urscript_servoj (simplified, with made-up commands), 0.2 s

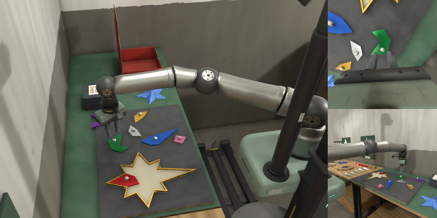R joints -58 79 64 34 -62 86 -120, 260 694 71, 0 -1 -100, -46 89 0, 29. Torso joints 463. Base. Camera -705 670 960, 76 -15 -63, -18 -98 1
servoj([-1.0084, 1.3851, 1.1170, 0.5851, -1.0873, 1.4933, -2.0922])
rq_move(189)
set_torso([0.463])
set_base([0.000, 0.000, 0.0000])

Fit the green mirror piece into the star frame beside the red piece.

servoj([-0.9948, 1.3869, 1.1144, 0.6163, -1.0896, 1.4674, -2.0874])
